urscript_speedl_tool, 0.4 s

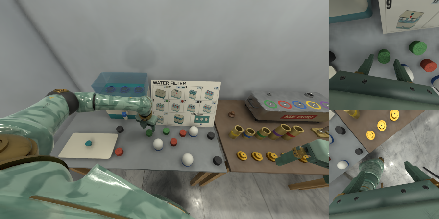R 421 368 86, 0 100 0, 91 0 -41, 110. L -98 578 365, 1 100 0, 92 -1 -38, 57. Base. Head 24 48. Camera 639, 0 74 67, 100 0 0

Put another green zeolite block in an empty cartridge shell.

speedl(in_tool([0.000, 0.000, 0.000, 0.00, 0.00, 0.00]), a=5) # right
rq_move(0) # right
speedl(in_tool([-0.014, 0.002, 0.072, 0.00, 0.00, 0.00]), a=5) # left
rq_move(124) # left
set_base([0.000, 0.000, 0.000])
set_head([0.00, 0.00])
